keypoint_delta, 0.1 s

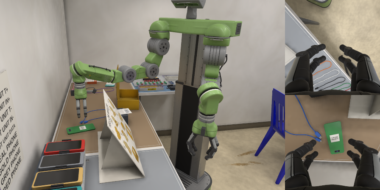R -339 552 1160, 1 100 0, 27 0 -96, 84, tips 19 -50 146, 18 50 147, -18 50 147, -18 -51 147. L 254 528 748, 0 100 0, 91 0 -42, 36, tips 18 26 146, 18 -26 147, -18 -26 146, -18 26 147. Base. Camera 1464, 1 35 93, 100 -3 0

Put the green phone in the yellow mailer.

R490527488485500499513499500t500500500i500500500m500500500r500500500 L500500500500499501500500501t500500500i500499500m500500500r500500500 B500500500
